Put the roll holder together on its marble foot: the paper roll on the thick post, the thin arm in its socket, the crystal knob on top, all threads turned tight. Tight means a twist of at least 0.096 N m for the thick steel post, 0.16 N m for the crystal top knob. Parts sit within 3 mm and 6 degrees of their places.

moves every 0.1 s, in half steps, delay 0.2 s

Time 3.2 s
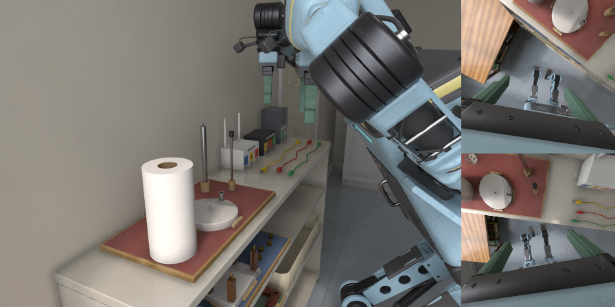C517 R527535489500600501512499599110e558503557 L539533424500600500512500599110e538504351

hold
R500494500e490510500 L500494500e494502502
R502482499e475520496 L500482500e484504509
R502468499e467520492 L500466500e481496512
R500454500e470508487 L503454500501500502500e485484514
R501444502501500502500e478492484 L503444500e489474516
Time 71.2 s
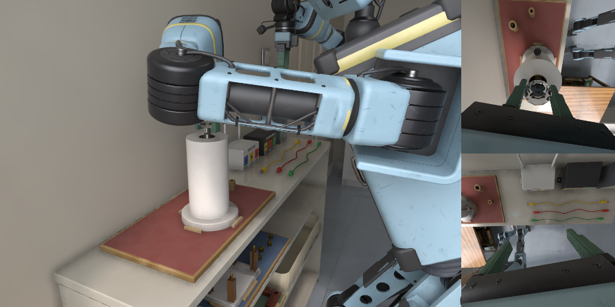C517 R546521547500600501527500596110e606502578 L485547452500600499564499423045e481512378

L499500498500614500500
L500500500500612500500
L500500500498610501500e501492494
L500500500500612500500e502478493
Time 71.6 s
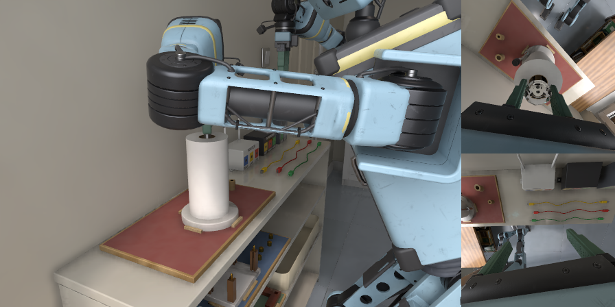C517 R546521547500600501527500596110e606502578 L485547452500600500484499401045e481514379

L499500498500614500500
L500500500498614501500
L500500500498608501500e498512501
L499500498500572500500
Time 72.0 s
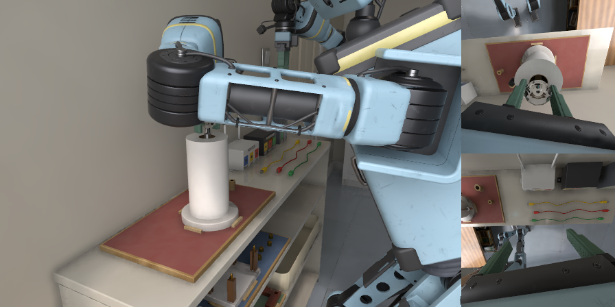C517 R546521547500600501527500596110e606502579 L485547452500600500416500446045e481513378

hold
hold
L500500500
L500502500500500500512
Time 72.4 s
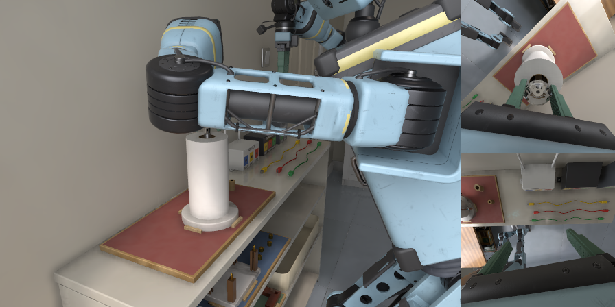C517 R546521547500600500527500596110e606502579 L485547452500600500401500485045e481514378

L500502500500466500500e504468492
L500502500500418500500
L500498500500392500500e504472492
L500500500500386500500
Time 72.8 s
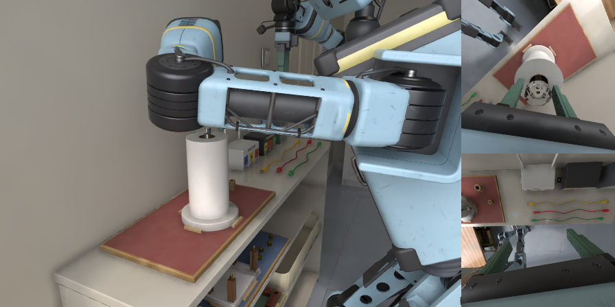C517 R546520546500600501527500596110e606502578 L485547452500600500406500467057e482509377

L500498500500384500500
L501500502500382500500e503486500
L500500500500384500500
L500500500500384500500e504480502
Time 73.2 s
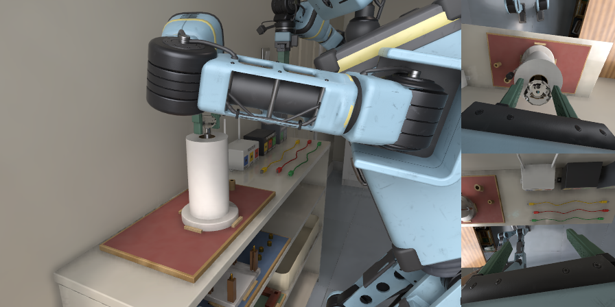C517 R546521547500600501527500596110e606502578 L485547452500600500463500407057e482506376

L500502500500384500500
L500498500500382500500
Re502500499 L500500500500384500500e504482499
L500500500500384500500
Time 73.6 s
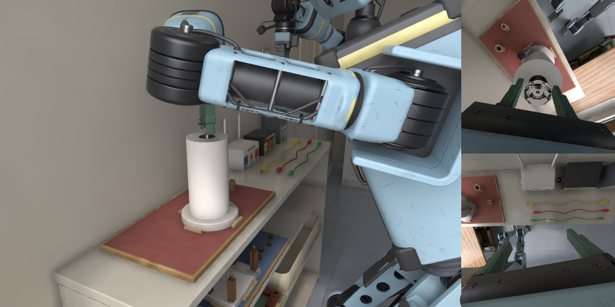C517 R546521547500600500527500596110e606502579 L485547452499600499547500412057e483503376

L500498500500384500500e505482496
L500500500500384500500
L500500500500384500500e506478495
L500500500500386500500
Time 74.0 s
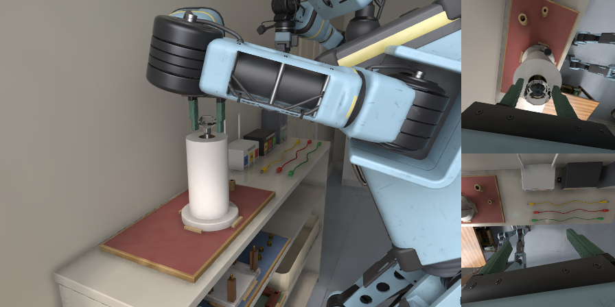C517 R546521547500600501527500596110e606502578 L485547452500600499598500480057e484499376

L500498500500388500500
L500500500500390500500
L498500501500392500500
L500500500500388500500
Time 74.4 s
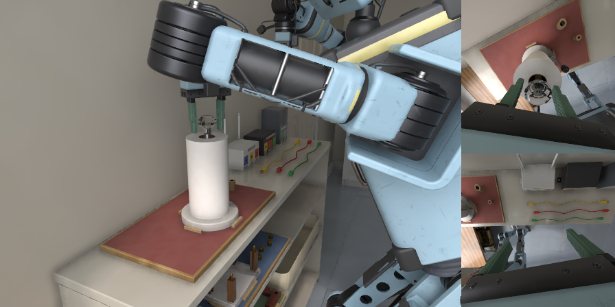C517 R546521547500600501527500596110e606502578 L485547452500600499579501561057e485495376

L500500500501384502500
L500500500501382502500e509476496
L500500500500384500500
L500500500500386500500e510476500
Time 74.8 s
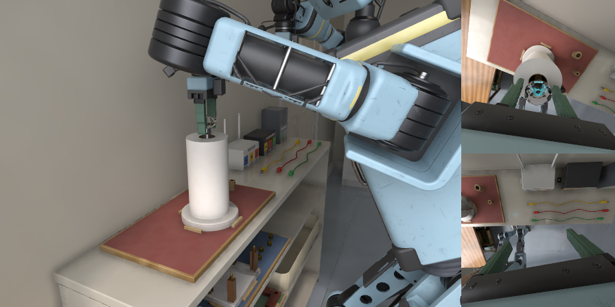C517 R546521547500600501527500596110e606502578 L485547452500600499506501600057e487491375

L500500500500410500500
L500500500500454500500
hold
hold
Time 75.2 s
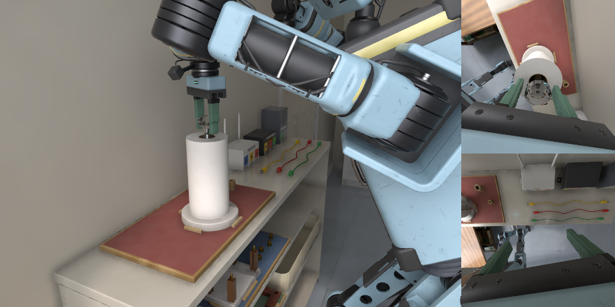C517 R546521547500600501527500596110e606502578 L485547452500600499439501579057e488488376

L500500500500550500460e498506497
L500500500500600500460
L500500500500618500460
L499500498500616500490e490524497
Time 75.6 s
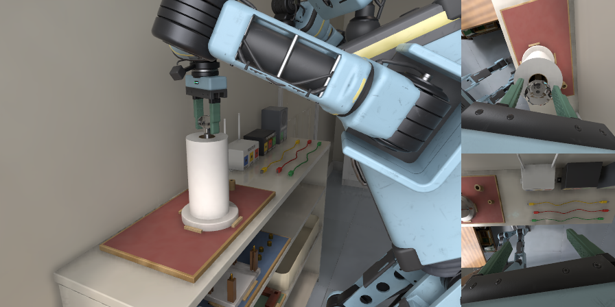C517 R546521547500600501527500596110e606502578 L485547452500600499459501591048e487490375

L500500500500616500490
L500500500500618500490e493520500
L500500500500618500500
L500500500500618500500e494518502
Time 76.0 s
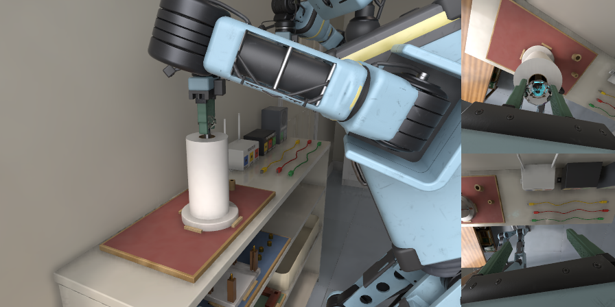C517 R546521547500600501527500596110e606502578 L485547452500600499544501590045e485495375

L500500500500618500500
L500500500501618502500e494520502
L500500500501616502500
L500500500500618500500e497512500
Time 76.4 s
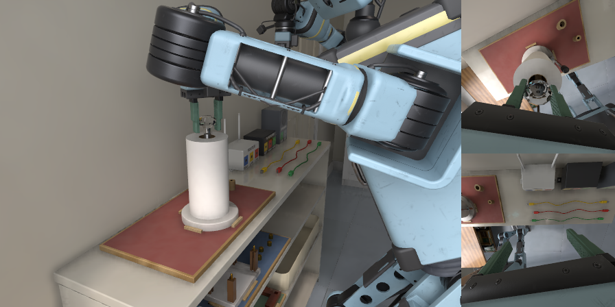C517 R546521547500600501527500596110e606502578 L485547452500600500597500523045e484500375

L500500500500618500500
L500500500500618503500
L500500500501618502500e496516505
L500500500500618500500
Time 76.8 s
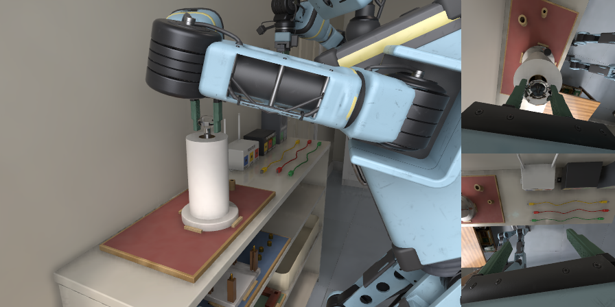C517 R546521547500600500527500596110e606502578 L485547452500600500580500440045e483503376

L502500499501616502500
L502500499501618502500e497514500
L500500500500618500500
L500500500500618500500e498512504
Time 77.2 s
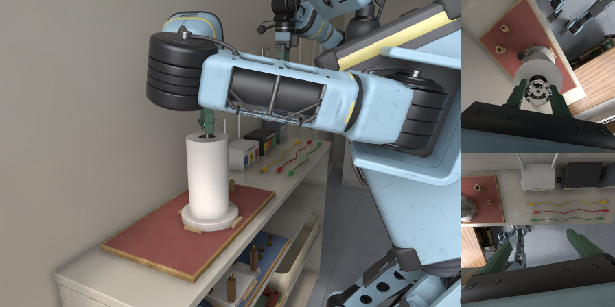C517 R546521547500600500527500596110e606502578 L485548452500600500504500400045e482507376

L500500500500618500500
L500502500500616500500e498510501
L499502498500616500500
L499502498500610500500
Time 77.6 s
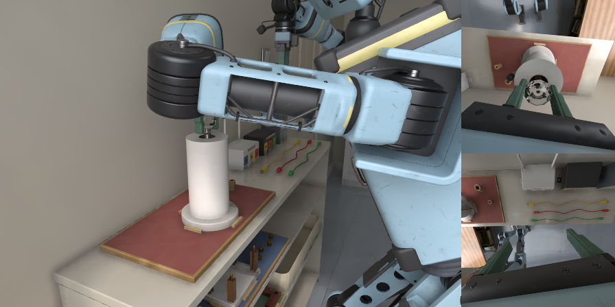C517 R546521546500600501527500596110e606502578 L485548452500600500425500434045e482510377

L499502498500568500500
L499502498500526500500
hold
hold
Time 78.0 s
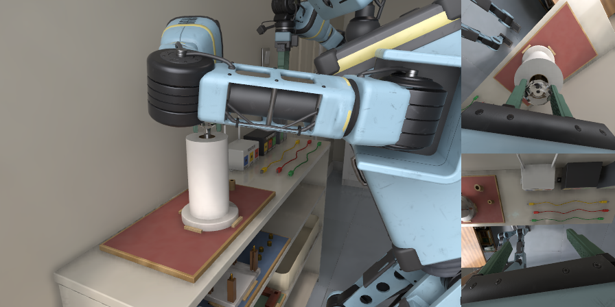C517 R546521547500600500527500596110e606502578 L485548452501600499400500491045e481512378

L502502499500450500512e506462491
L502502499500400500500
L499500498500382500500e505472494
L500500500500382500500
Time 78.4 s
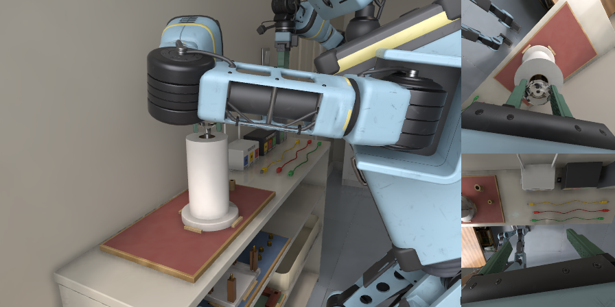C517 R546521547500600501527500596110e606502578 L485548452500600499406500467056e482507376

L500498500501382502500
L500500500500382500500e503482498
L501498502500382500500
L501500502500382500500e506478501
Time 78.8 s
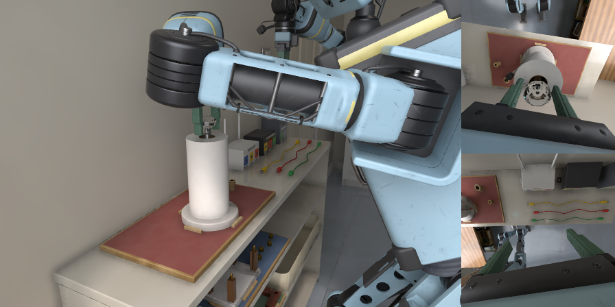C517 R546521547500600501527500596110e606502578 L485548452500600500466500406057e483503376

L500500500500382500500
L500500500500382500500
L500500500500382500500e506480498
L498500501500382500500
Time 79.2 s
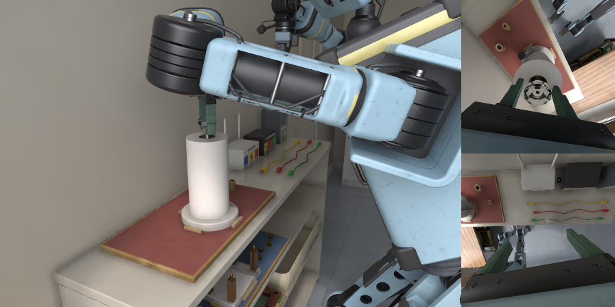C517 R546521547500600501527500596110e607502578 L485548452500600500551500414057e484500375

L500500500500384500500
L500498500500390500500
L500500500500390500500
L500500500502386499500
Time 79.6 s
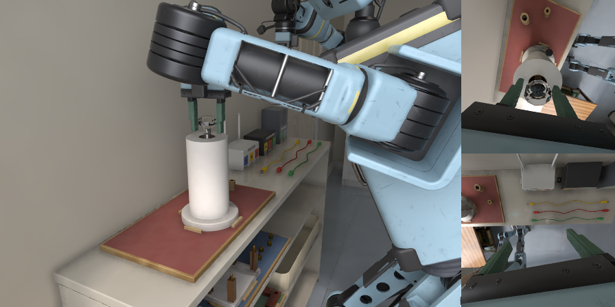C517 R546521547500600501527500596110e606502578 L485548452499600499599500483057e485496375

L500500500502382499500e507480500
L500500500500382500500
L500500500500382500500e510474500
L500500500500382500500
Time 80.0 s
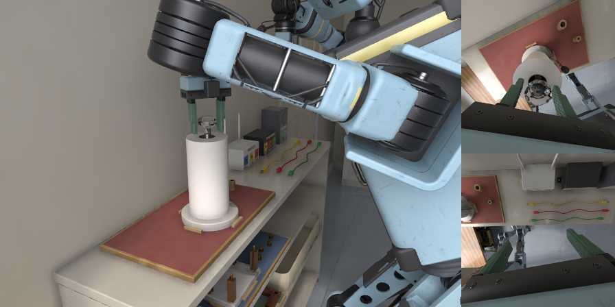C517 R546521546500600501527499596110e606502578 L485548452500600500577500564057e486492375

L500500500500382500500e511474502
L499500498502382499500
L500498500502382499500e514470499
L500500500500386500500
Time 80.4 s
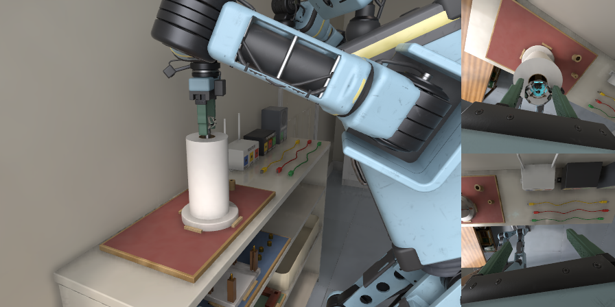C517 R546521547500600501527500596110e606502578 L485548452500600500499500600057e489487375

L500500500500422500500
L500500500500468500500
hold
hold
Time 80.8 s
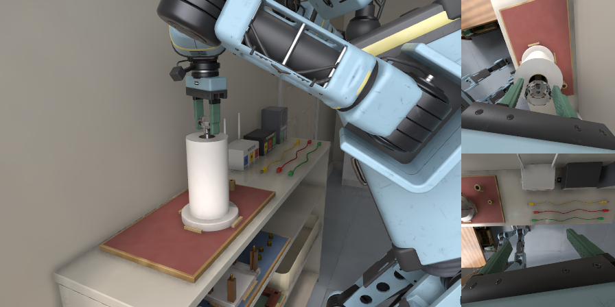C517 R546521547500600501527500596110e606502578 L485547452500600500437500577057e491482376

L500500500500550500460
L500500500500600500460e488524497
L498502501500616500460
L500500500500618500490e487528500
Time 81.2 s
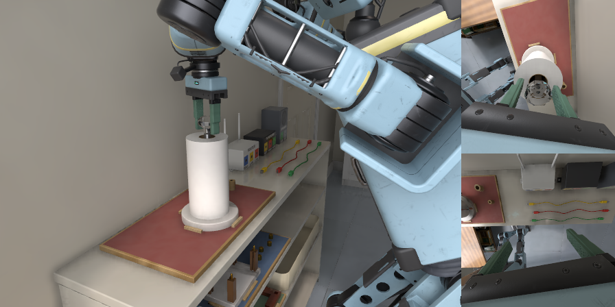C517 R546521547500600501527500596110e606502578 L485547452500600500457500590046e489485375

L500500500500618500490
L500500500500618500490e490524500
L500500500500618500500
L501500502500616500500e492520503
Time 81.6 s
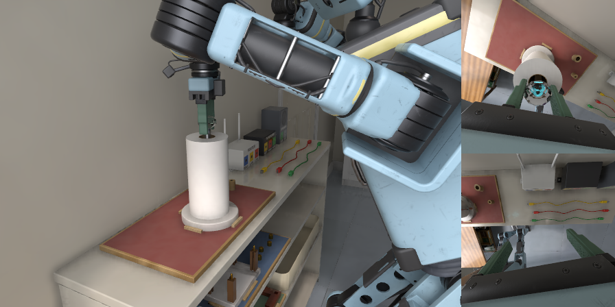C517 R546521547500600500527500596110e606502578 L485548452500600500543500590045e487491375

L501502502500618500500
L502502499500618500500e493520498
L502502499500618500500
L502502499500616500500e494520505
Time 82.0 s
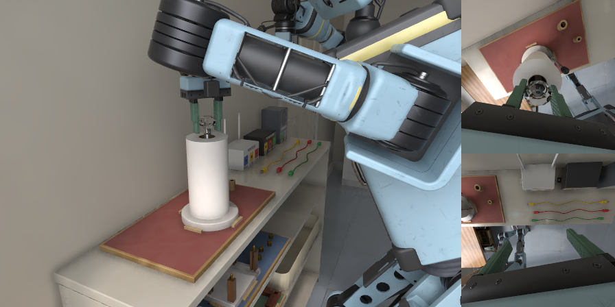C517 R546521546500600501527500596110e606502578 L485548452500600499597500525045e485496375

L502502499500620500500
L502502499500620500500e496516501
L502502499500618500500
L502502499500616500500
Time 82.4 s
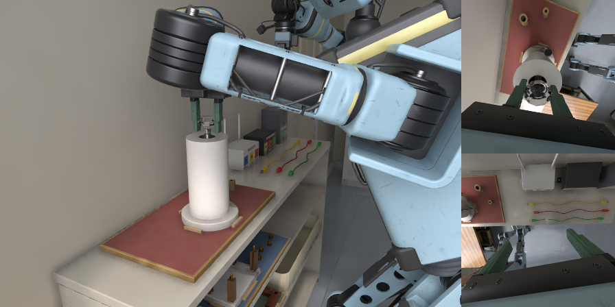C517 R546521547500600501527500596110e606502578 L485548452500600500580500441045e484500376

L502502499500618500500e496514501
L502502499500618500500
L500502497500618500500
L499502498500616500500e497516502
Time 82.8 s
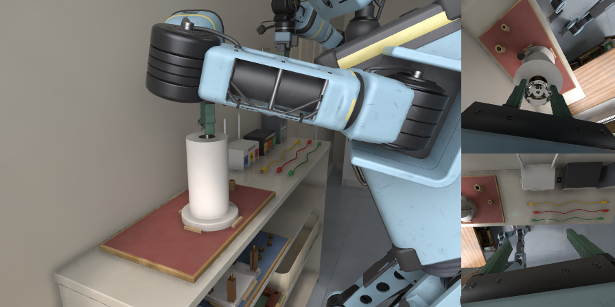C517 R546521547500600501527500596110e606502578 L485548452500600500505500400045e483504376

L499502498498616501500
L499502498500618500500
L499502498500618500500e497514500
L500502500498610501500
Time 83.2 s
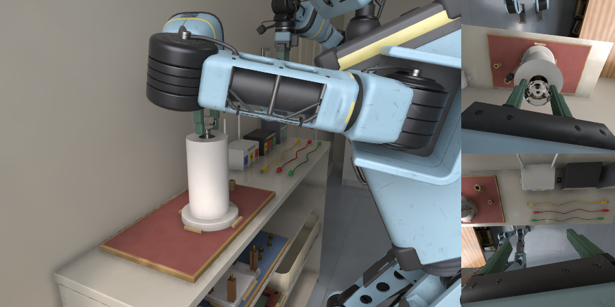C517 R546521547500600501527500596110e607502578 L485548452500600500427500432045e482508376

L500502500500568500500
L499502498500524500500
hold
hold
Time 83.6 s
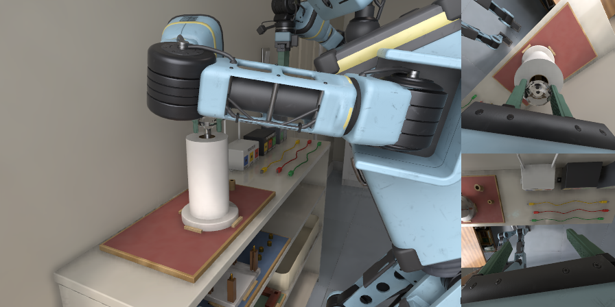C517 R546521546500600501527500596110e606502578 L485548452500600500401500489045e482509377

L500502500500450500512
L500502500500402500500e503482498
L500500500500384500500
L500498500500382500500
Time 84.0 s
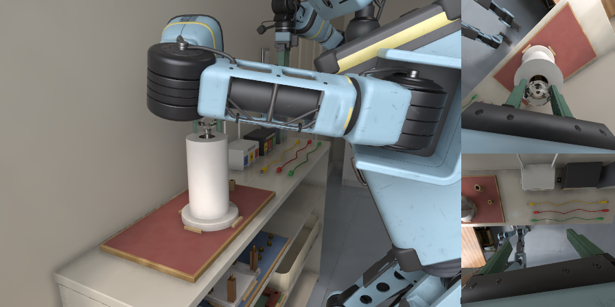C517 R546521546500600501527500596110e606502578 L485548452500600500406500466057e482508376

L500500500500384500500e502488496
L501498502500384500500
L501500502500382500500e504478499
L501498502500382500500
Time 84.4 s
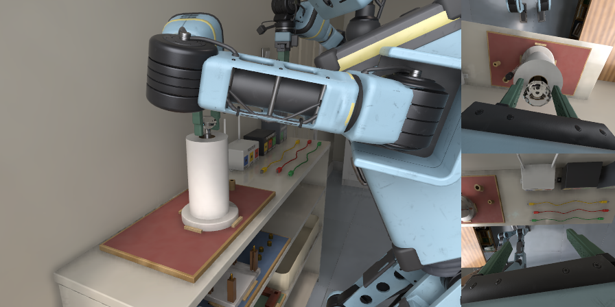C517 R546521547500600500527500596110e606502578 L485548452500600500467500406057e483505376

L500500500500382500500
L500502500500382500500
L500500500500382500500e506478498
L500500500500384500500
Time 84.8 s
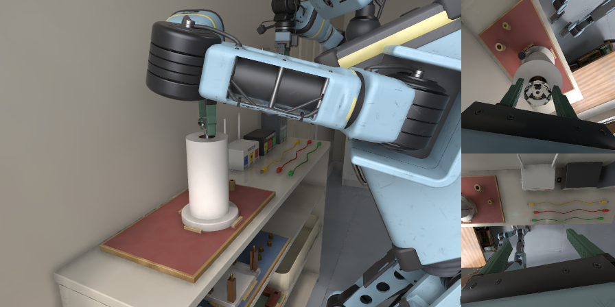C517 R546521547500600501527500596110e606502578 L485548452500600499552500415057e483502376

L500498500500382500500
L500500500500382500500e506480498
L498500501500384500500
L498500501500384500500e507478500
